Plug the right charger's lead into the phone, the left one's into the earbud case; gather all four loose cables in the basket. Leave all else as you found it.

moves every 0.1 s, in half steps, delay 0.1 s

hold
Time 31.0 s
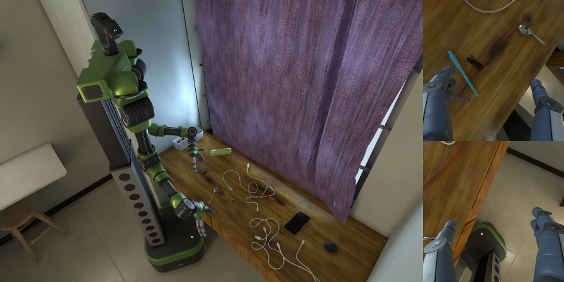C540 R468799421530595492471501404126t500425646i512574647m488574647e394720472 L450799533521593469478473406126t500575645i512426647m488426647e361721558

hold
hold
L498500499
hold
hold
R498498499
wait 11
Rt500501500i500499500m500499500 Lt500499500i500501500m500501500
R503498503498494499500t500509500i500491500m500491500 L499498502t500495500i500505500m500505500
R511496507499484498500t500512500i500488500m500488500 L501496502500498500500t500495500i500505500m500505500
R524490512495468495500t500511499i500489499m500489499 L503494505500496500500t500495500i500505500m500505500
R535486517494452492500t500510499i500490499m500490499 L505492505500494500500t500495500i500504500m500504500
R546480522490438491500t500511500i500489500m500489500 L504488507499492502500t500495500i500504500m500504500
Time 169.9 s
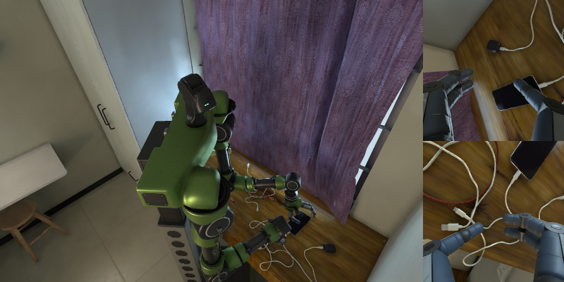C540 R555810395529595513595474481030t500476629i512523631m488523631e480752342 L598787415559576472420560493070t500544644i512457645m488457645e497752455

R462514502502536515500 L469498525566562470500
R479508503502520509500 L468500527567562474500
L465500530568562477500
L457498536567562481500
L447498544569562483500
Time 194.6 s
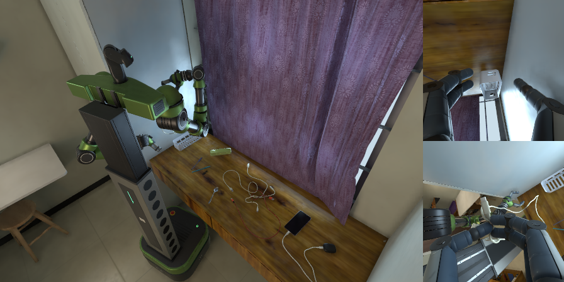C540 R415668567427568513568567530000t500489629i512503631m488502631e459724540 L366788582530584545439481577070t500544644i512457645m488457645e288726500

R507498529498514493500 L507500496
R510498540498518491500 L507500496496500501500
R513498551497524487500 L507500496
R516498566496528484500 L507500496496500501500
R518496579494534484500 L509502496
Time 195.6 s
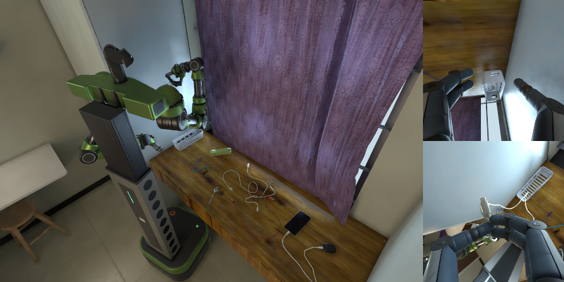C540 R422668594449580531584554497000t500490628i512503631m488502631e458714550 L369788581530586541439484578070t500544644i512457645m488457645e289729503

R532496637497560479500t500512492i500489493 L507500496
R530496630499558481500 L507500496496500501500
R528496621500554484500 L509500496
R525496608502548486500 L509500496496500499500
R522498597502544486500 L509500496
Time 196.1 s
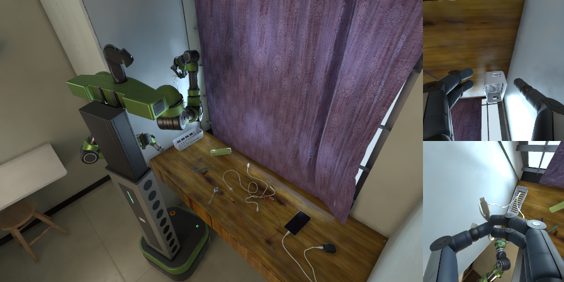C540 R428668623475587542582542461000t500490628i512502631m488501630e451705557 L371789581530587539439486578070t500544644i512457645m488457645e290730504

R522496582503538488500 L509500496496500499500
R517498569503532490500 L509500496
R514498555504526493500 L509500496496500501500
R511498544503522495500 L509500496
R508498531505516495500 L507500496
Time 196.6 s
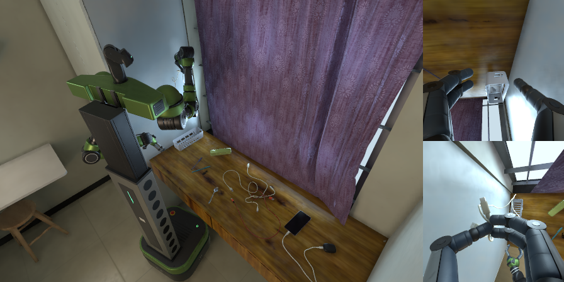C540 R433668640494588546572536441000t500490628i512503631m488501630e446699561 L373789580530588537439488579070t500544644i512457645m488457645e292731505

R506496518503510497500 L507500496498500499500
R502498507
hold
R501498498502502501500
hold
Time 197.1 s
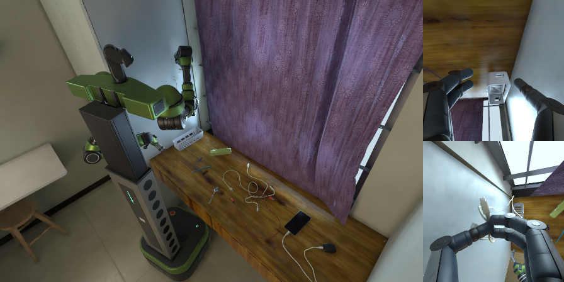C540 R434667645499588548569535436000t500490628i512503631m488501630e444698562 L374789580530589535439490579070t500544644i512457645m488457645e293732505

hold
hold
hold
hold
R502498494 L499498496
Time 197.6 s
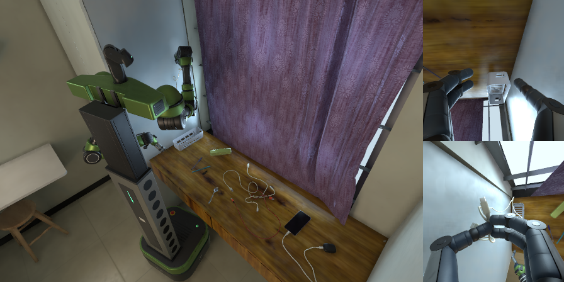C540 R434667645499588548568536436000t500490628i512502631m488501630e444698562 L374789580530589535439490579070t500544644i512457645m488457645e293732505

hold
hold
hold
hold
hold
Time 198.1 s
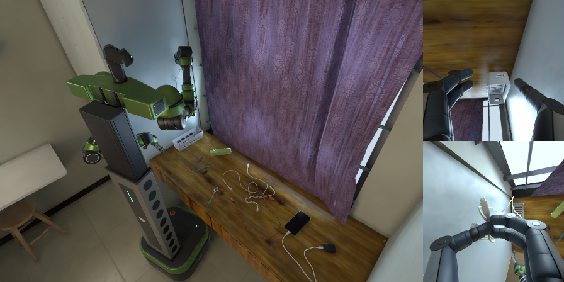C540 R434667645499588548568536436000t500490628i512502631m488501630e444698562 L374789580530589535439490579070t500544644i512457645m488457645e292732505

hold
R499502496
R498508493499498502500
R492518490497498503500
R489528487497498505500
R484540483494498509500
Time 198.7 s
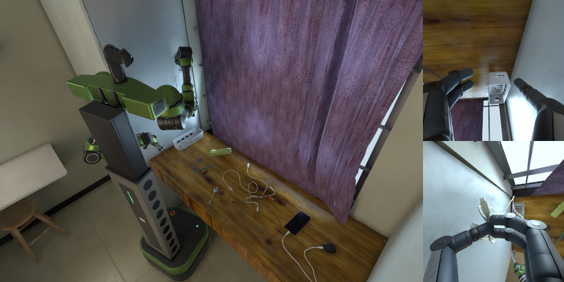C540 R433669645498588548568536436000t500490628i512502631m488501630e444699561 L374789580530589535439490579070t500544644i512457645m488457645e292732505

R480552480493496511500
R475566477493496513500
R473580476493496513500
R470594473491496512500
R468604473491496512500
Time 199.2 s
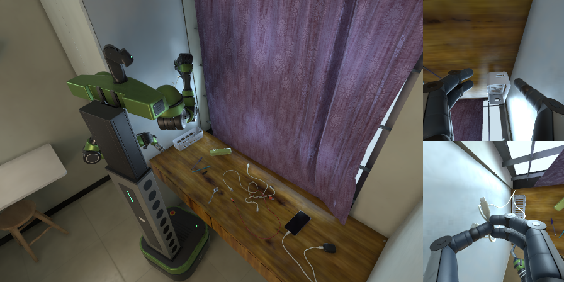C540 R429680641491590543567538436000t500490628i512502631m488501630e443708557 L374789580530589535439490579070t500544644i512457645m488457645e292732505

R468612473493496513500
R472618474496496509500
R475620477497492503500
R478622480501490498500
R482622483506486491500
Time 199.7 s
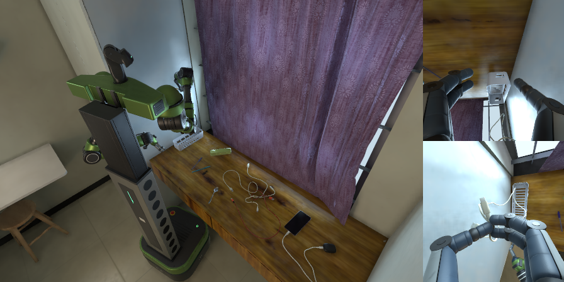C540 R422704637484591539567539436000t500490628i512502631m488501630e441723545 L374789580530589535439490579070t500544644i512457645m488457645e292732505

R487622486509484488500
R491614487510482484500
R494606490511482482500
R494592492511482480500
R496580493511484480500
